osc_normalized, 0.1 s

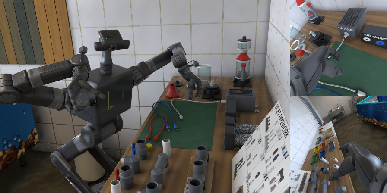R 364 -413 306, 87 -10 -49, -16 -99 -7, 96, tips 15 -12 123, 21 106 124, 4 106 125, -13 107 122, -28 104 102. L 415 305 95, 14 -25 -96, -26 -94 21, 26, tips 15 -26 124, 24 -68 125, 7 -67 125, -10 -40 66, -22 -39 59. Base. Camera 1102 -1052 669, -57 75 -35, 81 58 -7

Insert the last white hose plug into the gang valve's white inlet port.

[0.000, 0.000, 0.000, 0.000, 0.000, 0.000, -1.00, 0.000, 0.000, 0.000, 0.000, 0.000, 0.000, 0.000, 0.000, 0.000, 0.000, 0.000, 0.000, 0.000, 0.000, 0.000, -0.028, -0.061, -0.008, 0.055, -0.007, -0.095, 0.45, 0.000, 0.000, 0.000, 0.000, 0.000, 0.000, 0.000, 0.000, 0.000, 0.000, 0.000, 0.000, 0.000, 0.000, 0.000, 0.000, 0.000, 0.000]
